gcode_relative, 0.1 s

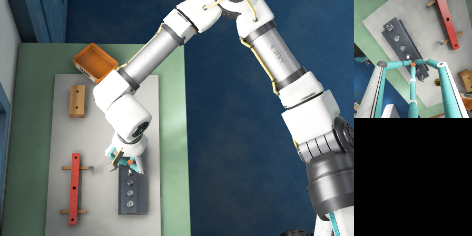R 467 -338 70, 0 0 -100, 36 -93 0, 9, tips 0 -11 199, 10 6 199, -10 6 199. Base. Camera 540 180 1544, -13 -39 -91, -98 18 7

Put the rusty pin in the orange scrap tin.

G91 G1 X-1.1 Y-0.4 Z5.8 A0.0 B0.0 C0.0 S0.0
M100 (index) -1.1 -0.9 0.0
M100 (middle) 0.9 0.0 0.0
